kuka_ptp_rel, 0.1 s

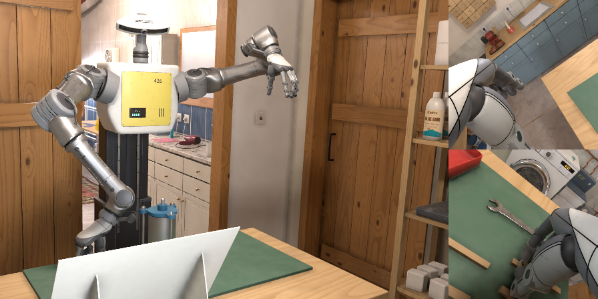R joints 69 48 -112 84 -118 74 -24, 522 -368 16, 0 0 -100, 1 -100 0, 1, tips 18 38 122, 19 62 124, 7 49 67, -11 47 60. L joints 69 97 -40 136 86 -79 62, 521 340 553, 0 0 -100, -100 0 0, 104, tips 9 10 133, 25 -112 135, 7 -113 135, -11 -113 131. Torso joints 934. Base. Camera 1878 -829 626, -81 56 -16, 56 83 4

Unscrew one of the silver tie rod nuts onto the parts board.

R: GRIP(0.0)
R: SET_thumb({thumb_x 0.0, thumb_y -3.0, thumb_z 1.0})
R: SET_index({index_x -0.5, index_y 3.0, index_z 1.6})
